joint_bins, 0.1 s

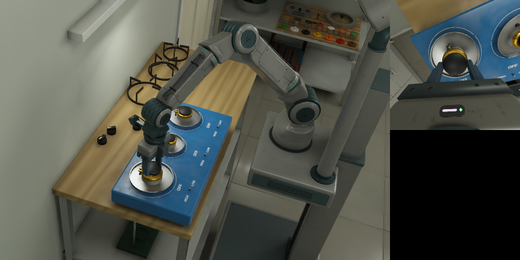R joints -20 42 36 88 -27 59 79, 470 391 129, 0 0 -100, -27 -96 0, 59. Torso joints 537. Base. Camera 142 1412 1246, 15 -74 -66, -95 -29 11

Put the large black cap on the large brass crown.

128 128 128 128 128 127 128 113 128 128 128 128
